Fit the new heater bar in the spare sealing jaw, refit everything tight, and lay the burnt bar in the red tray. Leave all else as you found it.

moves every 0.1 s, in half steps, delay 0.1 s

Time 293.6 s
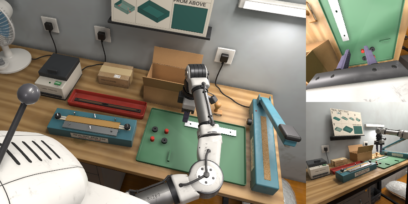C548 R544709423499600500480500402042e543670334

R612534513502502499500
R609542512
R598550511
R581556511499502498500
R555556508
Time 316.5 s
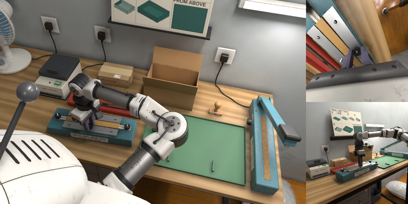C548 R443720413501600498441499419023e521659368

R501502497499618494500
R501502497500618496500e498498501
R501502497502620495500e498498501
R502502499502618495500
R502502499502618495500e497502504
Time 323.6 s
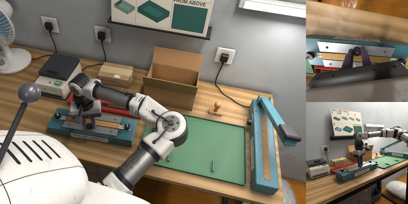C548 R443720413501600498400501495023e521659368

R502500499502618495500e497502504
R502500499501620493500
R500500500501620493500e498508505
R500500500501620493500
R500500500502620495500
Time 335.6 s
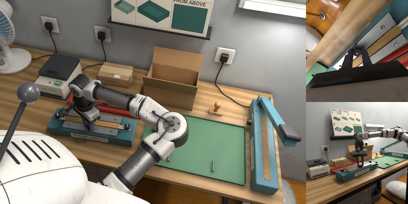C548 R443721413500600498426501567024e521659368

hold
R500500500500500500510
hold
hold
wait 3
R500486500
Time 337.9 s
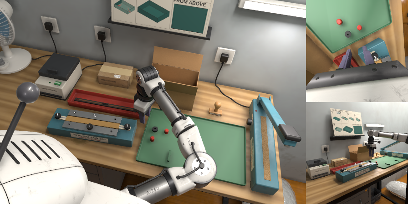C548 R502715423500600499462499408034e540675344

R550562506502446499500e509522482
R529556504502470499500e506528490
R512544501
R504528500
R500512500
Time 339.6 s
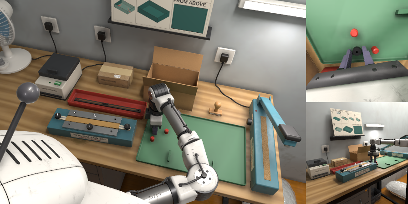C548 R511736424500600500494500400025e543684339

hold
hold
R500500500500500500491
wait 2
R500488500
R500472500
R496446502500492500500e497470504
R487430502500476500500e495460507
R462418505500446500500e489458519
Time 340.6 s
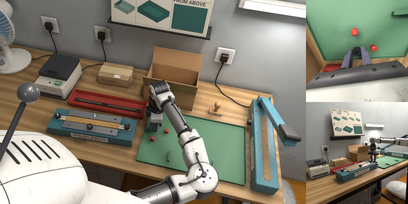C548 R511730424500600500496500400024e543682339

R436422505500418500500e483464533
R412432508500400500500e478454540
R403448508500392500500e473452545
R397464509500388500500e471470550
R397476509501388502500e471494555
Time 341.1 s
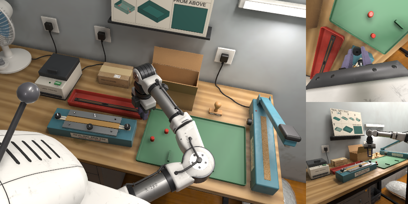C548 R495712425500600500561500421024e538670347

R398484511499388503500e467486555
R398488511499388503500e461476556
R391494510500388500500e458486559
R389502511501392502500e454506565
R395508510501404502500e453516566
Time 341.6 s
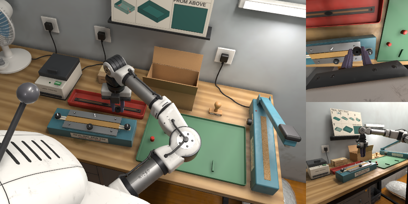C548 R469708428500600500600500506024e529666361

R408514508501420502500e455518558
R427518505500448500500e461514547
R446524505500472500500e471514532
R469524505500490500500e483512520
R487520502501496502500e496510506
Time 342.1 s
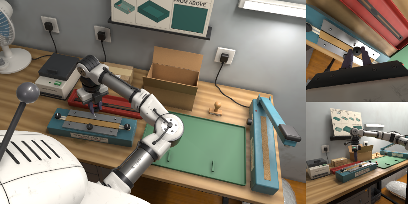C548 R447712429500600500579500561024e518669375

R497512499
hold
hold
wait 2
R501500502
R501502502
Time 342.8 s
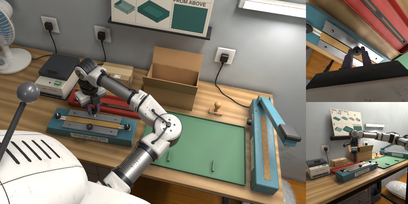C548 R445715429499600500578500562024e518671375

R501506502
R500510500
R500512500
R500512500
R500514500
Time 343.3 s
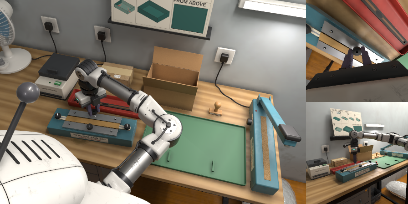C548 R446716429499600500578500562024e518672376

R500514500
R500512500
R500512500
R500512500
R500510500
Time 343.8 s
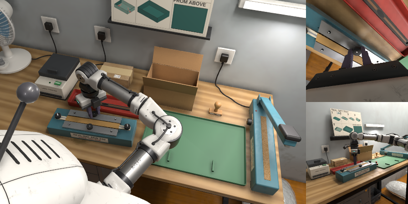C548 R446719429500600500578500562024e518674376

hold
R500500500
hold
hold
hold
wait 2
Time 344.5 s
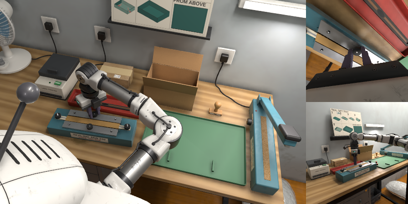C548 R446720429500600500578500562024e518674376

R500502500500544500500
R500502500499590498500e499486498
R500502500499616498500
R500502500499618498500e498478496
R500502500499618498500e499474494
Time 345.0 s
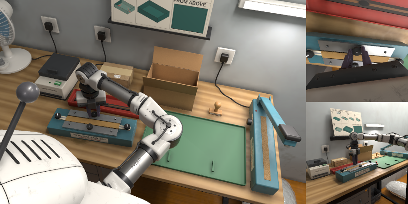C548 R446720429500600500600500508024e518672375

R500502500499616498500
R500502500499616498500e497474495
R500502500499618498500
R502502499499618498500e496472496
R502502499497616499500e494472496
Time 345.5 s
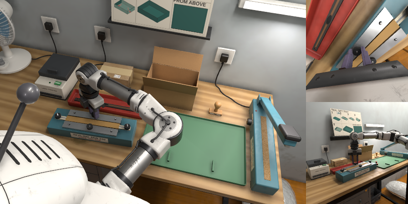C548 R446720429499600501559501419024e518666374

R500502500497616499500
R500502500497618499500e491468496
R500502500497618499500
R500502500497618499500e497492499
R500502500497618499500
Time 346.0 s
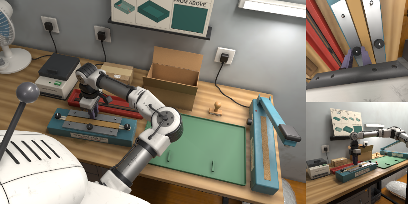C548 R445720429499600501463501407024e517659372

R499502498497616499500
R499502498497616499500e499504503
R500502500497616499500
R500502500498618501500
R500502500500618500500e501506502
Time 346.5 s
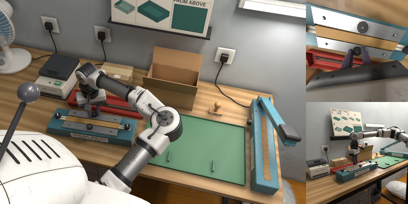C548 R446720429500600500402500482024e517659372

R500502500500618500500
R500502500500616500500
R498502501499616498500e499504503
R498502501497618499500
R500502500497618499500
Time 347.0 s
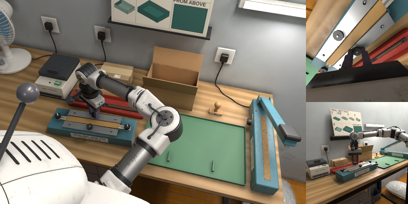C548 R446720429500600500433500574024e517658372

R500502500500618500500e501506502
R500502500499616498500
R500502500499610498510
R498502501499574498507
R500502500500524500500
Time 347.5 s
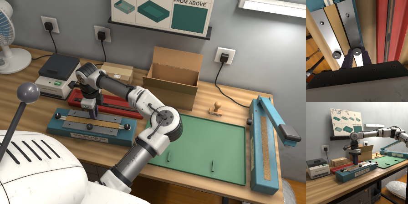C548 R446720429500600500524500597024e517658372

R500502500500460500500e501506502
R500500500500412500500
R500498500500386500500
R500500500501380502500e506534508
R500500500501380502500
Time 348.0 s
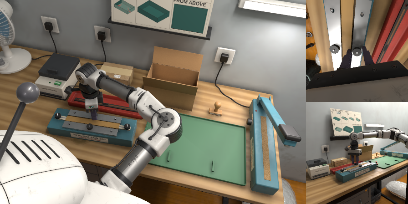C548 R446720429500600500471500596031e517661373

R500500500500380500500e503522505
R500500500500380500500
R500500500500380500500e501522506
R500502500500380500500
R500500500500380500500e502518504
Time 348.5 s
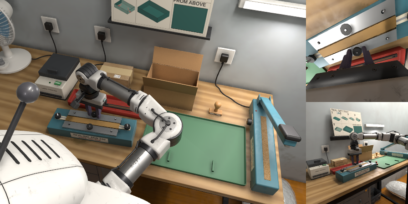C548 R446720429500600500403500523031e518668374

R499502498501380502500
R500500500501380502500e500520504
R500500500500380500500
R498500501500380500500e498518505
R500500500500380500500
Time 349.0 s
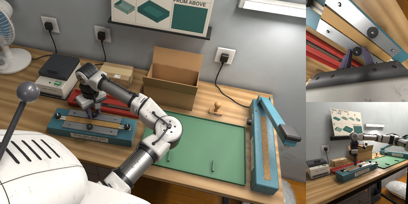C548 R446720429500600500431500428031e518674375

R501500502501380502500e499514503
R500500500501380502500
R500500500500380500500e499512503
R500500500500380500500
R500500500500380500500e501484497
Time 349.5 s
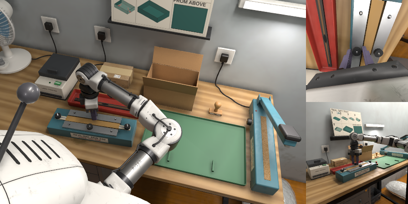C548 R446720429500600500527500404031e518678376

R500500500501380502500e504478494
R500500500501382502500
R500502500501382502500e499514503
R500502500500380500500
R500498500501380502500e497510504
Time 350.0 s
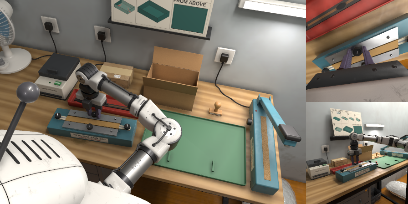C548 R446720429500600500597500474031e518678376

R500498500501380502500
R500500500501380502500e502510499
R500502500500388500500
R500500500500426500500
R500500500500468500500
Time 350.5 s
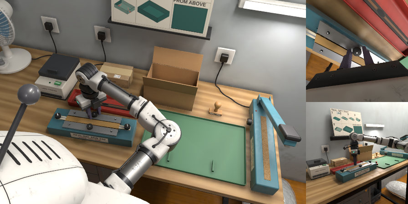C548 R446720429500600500574500567031e518681377

R500500500
hold
hold
R500498500500502500485
R499496498500510500500
R499498498500548500500e506460490
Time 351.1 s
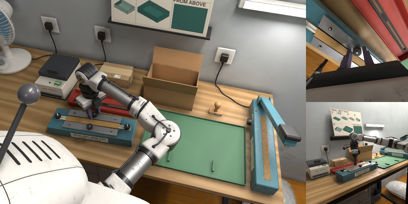C548 R446720429500600500570500571031e518682377

R500500500500590500500e505448488
R499500498500614500500
R499500498499620498500e500476496
R499500498499620498500
R499500498499620498490e496474497
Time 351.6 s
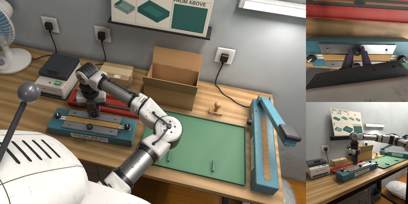C548 R446720429499600500600501497023e518674375

R499500498499618498500
R499500498499618498500e495474498
R499500498499620498500
R499500498497620499500e496470496
R499500498497620499500e495480498
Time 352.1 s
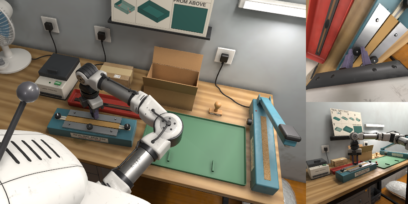C548 R446720429499600501549501413023e518668374

R499500498497620499500
R499500498497620499500
R499500498497618499500e495478498
R499500498497618499500
R499500498497620499500e491468496
